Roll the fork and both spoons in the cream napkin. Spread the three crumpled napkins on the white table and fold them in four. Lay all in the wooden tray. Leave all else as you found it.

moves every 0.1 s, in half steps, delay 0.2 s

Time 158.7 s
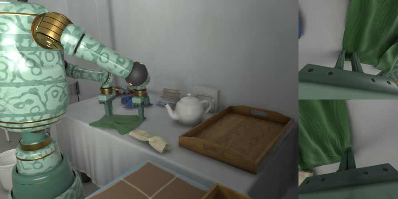C518 R483625544500600500535500594001e483550475 L436626560500600500465500406020e369559587

hold
L497504500500500500495
hold
hold
hold
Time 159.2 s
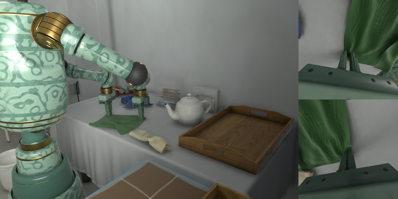C518 R483625544500600500535500594001e483550475 L436626560500600500465500406010e369559587

L500504500500500500497
hold
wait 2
L499504501500500500495
hold
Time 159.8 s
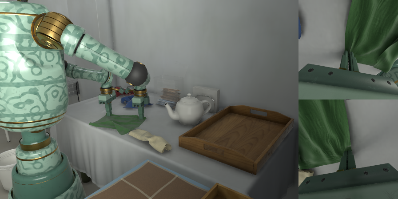C518 R483625544500600500535500594001e483550475 L436626560500600500465500406004e369559587

hold
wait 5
R500498497 L500500500
R501492499501502499500 L500492500503502500500
R504480498503504497500 L503478503504504498500
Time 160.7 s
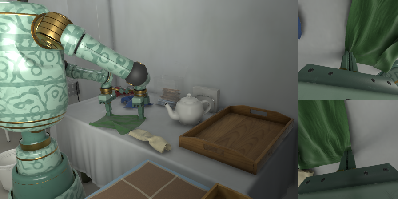C518 R483625544500600500535500594001e483550475 L436626560500600500465500406002e369559587

R503468497504504496500 L504466504504504496500
R503460497506506494500 L506458503506506494500
R503458497506506494500 L509454503506506494500
R506454497507508496500 L509450505508508494500
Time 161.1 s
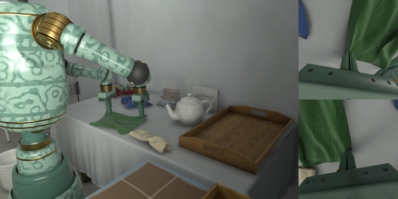C518 R483620544503600503538496593001e484548473 L436621561503600503462503407002e369558588

R507452496507508496500 L509450505508508494500
R506452497508508494500 L511450505508508494500
R506454497507506493500 L511452505507506496500
R508454497506506494500 L513452507507506496500
